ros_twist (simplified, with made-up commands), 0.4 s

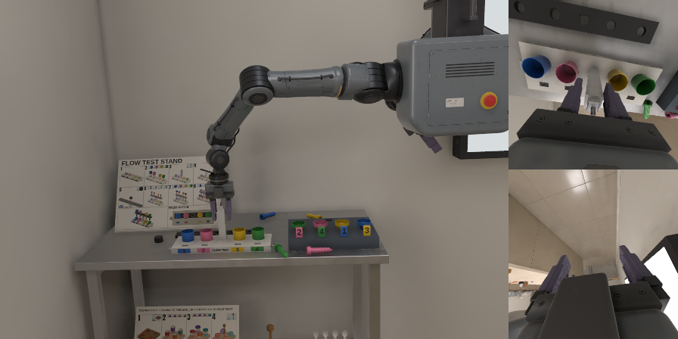R 214 -22 310, -11 -57 -81, 98 -18 0, 94. L 197 726 104, 0 0 -100, -9 -100 0, 40. Camera -1440 618 606, 98 -1 -20, -2 -100 -5

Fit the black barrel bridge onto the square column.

right_twist: {linear: {x: 0.000, y: 0.000, z: 0.000}, angular: {x: 0.00, y: 0.00, z: 0.00}}
right_gripper: {position: 0.094}
left_twist: {linear: {x: 0.000, y: 0.000, z: 0.098}, angular: {x: 0.00, y: 0.00, z: 0.01}}
left_gripper: {position: 0.040}
